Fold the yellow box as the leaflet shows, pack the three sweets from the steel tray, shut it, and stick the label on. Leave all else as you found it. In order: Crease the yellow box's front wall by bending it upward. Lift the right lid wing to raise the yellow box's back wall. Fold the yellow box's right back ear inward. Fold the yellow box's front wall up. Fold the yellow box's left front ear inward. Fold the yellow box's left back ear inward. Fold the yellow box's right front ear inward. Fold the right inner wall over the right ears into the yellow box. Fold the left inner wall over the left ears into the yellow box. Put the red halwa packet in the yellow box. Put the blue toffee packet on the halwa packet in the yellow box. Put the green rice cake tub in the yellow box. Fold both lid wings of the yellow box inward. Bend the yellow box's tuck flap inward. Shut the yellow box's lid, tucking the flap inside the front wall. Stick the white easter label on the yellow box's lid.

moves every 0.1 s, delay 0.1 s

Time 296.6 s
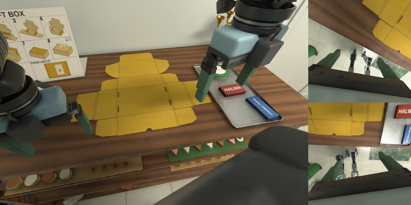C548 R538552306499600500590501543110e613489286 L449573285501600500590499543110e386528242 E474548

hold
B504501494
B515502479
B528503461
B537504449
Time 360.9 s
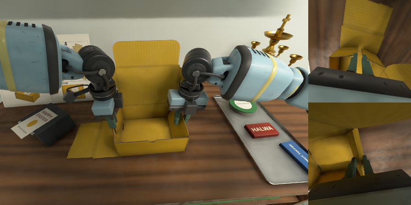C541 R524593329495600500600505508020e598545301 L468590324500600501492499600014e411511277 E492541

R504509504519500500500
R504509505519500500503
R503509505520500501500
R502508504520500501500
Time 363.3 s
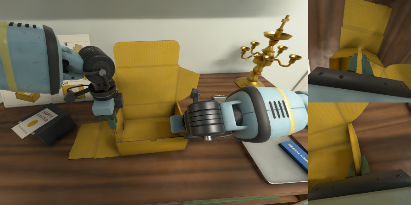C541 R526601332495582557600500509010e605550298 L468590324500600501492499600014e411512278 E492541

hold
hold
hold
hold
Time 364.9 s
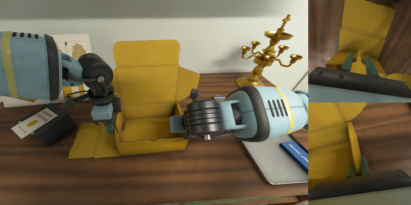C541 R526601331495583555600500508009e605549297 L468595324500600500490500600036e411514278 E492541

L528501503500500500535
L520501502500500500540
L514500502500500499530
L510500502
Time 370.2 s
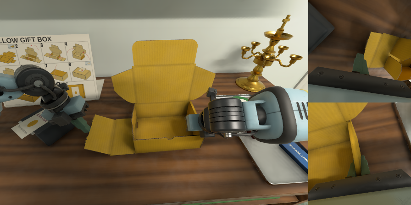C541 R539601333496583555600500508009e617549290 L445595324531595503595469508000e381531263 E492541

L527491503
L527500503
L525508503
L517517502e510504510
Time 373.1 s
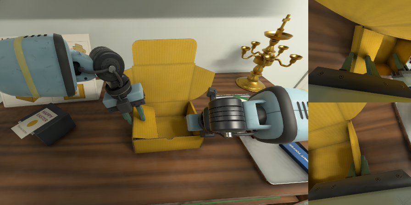C541 R539601333496583555600500508009e617549290 L487590327520598502598480509030e416522283 E492541

L494516500500500517500e527494506
L496514502507500511500e514492501
L496509504515500505500e501487496
L495508504519500503500
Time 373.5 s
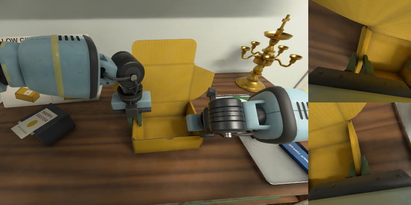C541 R538601333495583555600500508009e617549290 L486594327500600508600499508020e422518283 E492541

L495507504520499503503
L496508504520499503500
L496507504520500503500
L495507504519500503500
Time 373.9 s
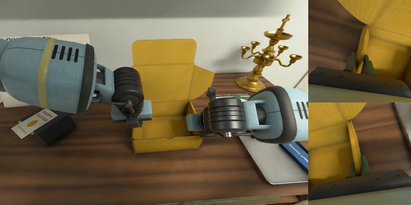C541 R539601333495583555600500508009e617549290 L485596328498594534600499509024e422513281 E492541

L495506504518500503483e499505502
L496505503511500502500e497511504
L496504503
hold
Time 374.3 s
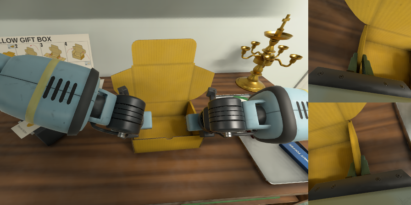C541 R539601333496583555600500508009e617549290 L485598329496583556600500508012e422513281 E492541

hold
L498505503
L497507502
L497512502
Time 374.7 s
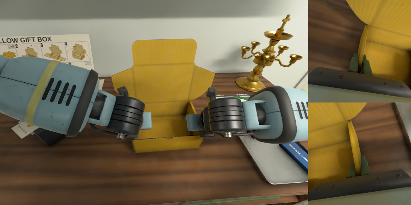C541 R539601333496583555600500507009e617549290 L485598329496583556600499508011e422513282 E492541

L498517502500499501500
L498523502
L498524502
L499520501
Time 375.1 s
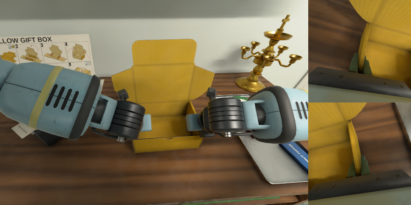C541 R539601333496583555600500508009e617549290 L484600330496582557600500508009e423515283 E492541

hold
hold
hold
L499517502
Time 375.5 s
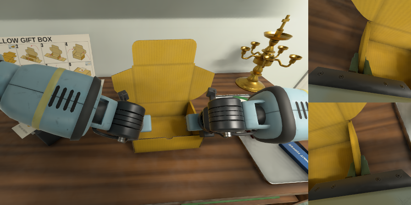C541 R539601333496583555600500508009e617549290 L484601330496583556600500508009e423516283 E492541

hold
hold
hold
R501502505501499500500 L499507502
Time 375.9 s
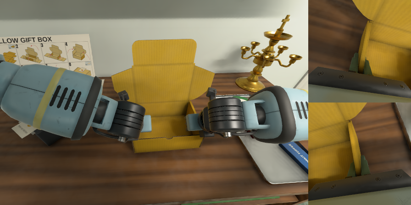C541 R539601333496583555600500508009e617549290 L484601329496583555600500508009e423516283 E492541

R501499508501498500515 L499499502501500500515
R501499508 L499498502
L499499502
hold
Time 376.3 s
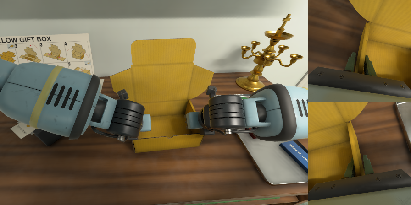C542 R539601334495583555600500509024e617549289 L484601329496583555600500509024e422515282 E492541

R501499501501500500504 L500499500501500500504
R501493501 L500493500
R501484500499500500500 L500483500498500500500
R501473498489500499500 L500472498489499500500
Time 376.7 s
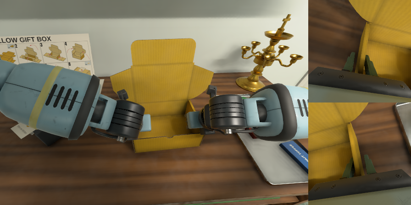C542 R539598334495583555600500509028e617547289 L484598329495583556600500509028e421513281 E492541

R501464497480500497500e492471506 L500464496480499499500
R500459496476500497500 L500459495476500497500
R503459494476501498508 L498459493476500496503
R519468493484503499500 L488466488484495495500
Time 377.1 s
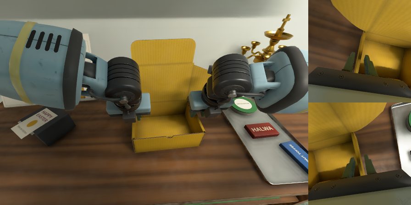C541 R539583333497595530600500509029e613536292 L484582328497595530600500509028e418509278 E492541

R538479494493507501508 L478477483493489494500
R548491496496520504500 L477486482496480492500e471491483
R549500498495532505507 L481493485496473489503e474494484
R549507500494538505500 L483497488495469487500e474499485
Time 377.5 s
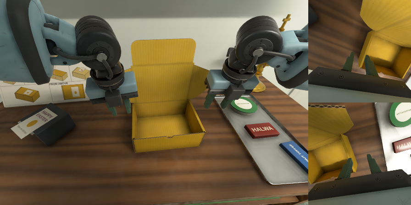C541 R555575331498598518599505488050e624536283 L475573321504598518595491531034e406506272 E492541

R548510501494540505508 L483498489494469487500e474502486
R548511499494540504500 L484498488493469488500e474504486
R548513498495540503508 L484498487492469488503e473512488
R547517496495540502500 L484498487490469489500e473514487
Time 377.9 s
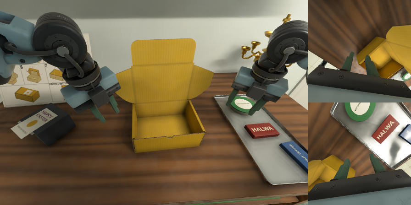C541 R574578330499599511580508440059e631538274 L469572317514598514572481567034e398507267 E492541

R545518495495540502507 L483498488490469489500e476509485
R545519495495539501500 L484498488489469490500e478505483
R542517495495537500500 L483497488488469490503
R526511496497523500500 L483498488487470491500e478513484
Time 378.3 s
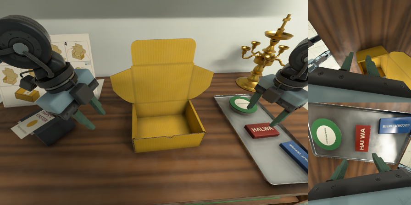C541 R594586328499600503531503405074e638541264 L462571311525597508530485594037e387511260 E492541

R509504499 L484498489488472492500e479515485
L490499493492483495500e488509491
Le497502497
hold
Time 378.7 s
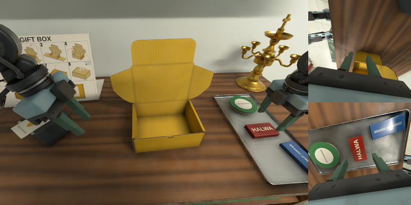C541 R601588328500600500511500401074e640542261 L456569307534594504492499600040e379515254 E492541

L501500500500500500500
hold
R500502500
R503514502
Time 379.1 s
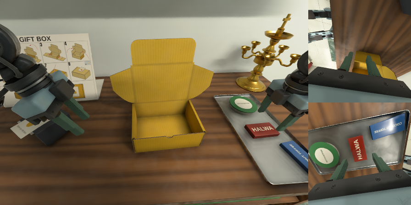C541 R601588327500600500511500401074e640542261 L456569307534594503491500600040e379515254 E492541

R506526504
R505529503499500500500
R503526502
R501522501
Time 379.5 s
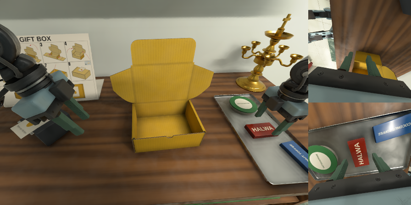C542 R602597329500600500511500401074e640544261 L456569307534594503491500600040e379515254 E492541

R500518500
R500510500
hold
hold
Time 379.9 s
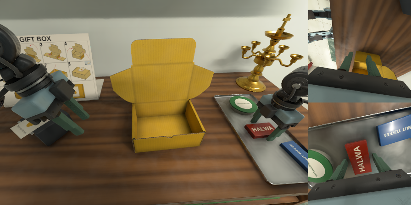C541 R603604329500600500511500401074e640546262 L456569307534594503491500600040e379515254 E492541

hold
hold
hold
R500499500
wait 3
R500500500500500500497
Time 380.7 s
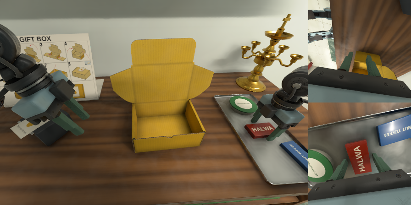C541 R603604329500600500511500401074e640546262 L456569307534594503491500600040e379515254 E492541

hold
R500500500500500500497
hold
R500500500500500500497
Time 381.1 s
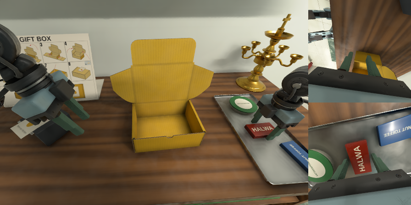C541 R603604329500600500511500401069e640546262 L456569307534594503491500600040e379515254 E492541

hold
R500500500500500500497
hold
R500500500500500500497
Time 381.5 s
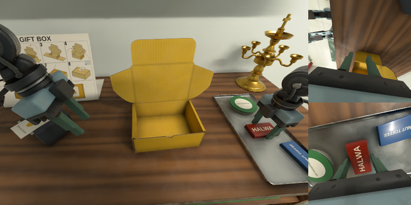C541 R603604329500600500511500401063e640546261 L456569307534594503491500600040e379515254 E492541

hold
R500500500500500500497
hold
R500500500500500500497
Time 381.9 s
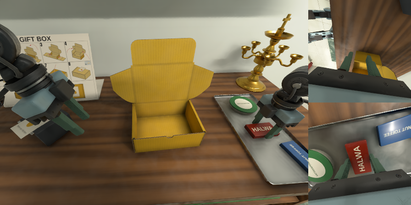C541 R603604329500600500511500401057e640546261 L456569307534594503491500600040e379515254 E492541

hold
R500500500500500500497
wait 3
R500497500
R500492500
R497478500500498500500e500491501
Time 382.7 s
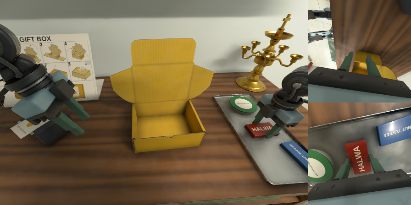C542 R603604329500600500511500401054e640546261 L456569307534594503491500600040e379515254 E492541

R491460499500494500500
R478453498500486500500
R463462496500478500500
R451471495500473500500
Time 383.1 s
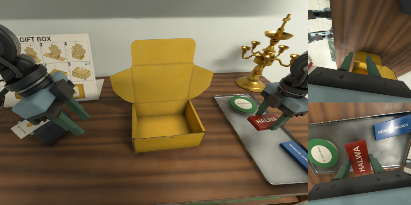C541 R598590328500600500521500402054e639542263 L456569307534594503491500600040e379515254 E492541

R446477494500471500500
R444482495500471500500
R443487497500471500500e474489532 Le500500500
R442492499500471500500e470488532
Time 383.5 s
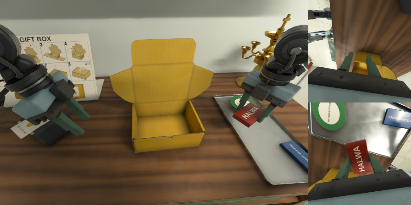C541 R572578326500600500564500423054e628537278 L456569307534594503491500600040e379515254 E492541

R442496500499471500500
R441499500499471500500
R441500501500471501500
R441500501500472501500
